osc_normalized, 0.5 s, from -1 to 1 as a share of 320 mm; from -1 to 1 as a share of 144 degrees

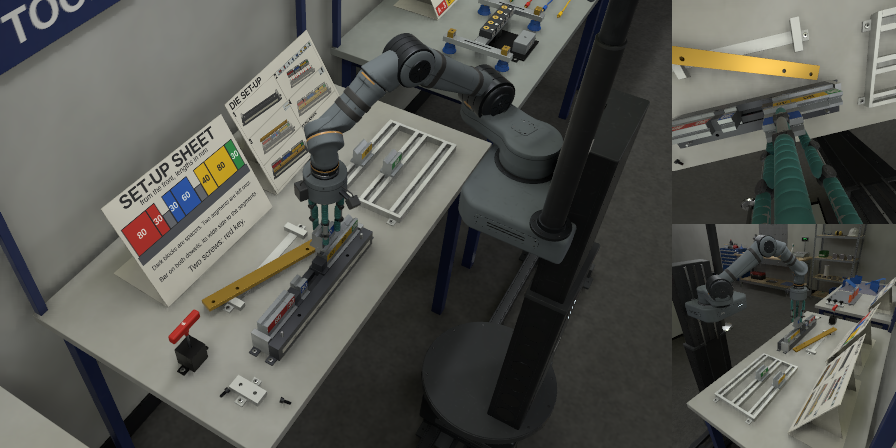R 417 325 1011, -1 -1 -100, 50 -86 0, 44. Base. Camera -221 1310 2295, 36 -58 -73, -85 -53 0

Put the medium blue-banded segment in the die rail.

[-0.020, 0.203, 0.005, 0.000, 0.000, 0.000, 0.47, 0.000, 0.000, 0.000]
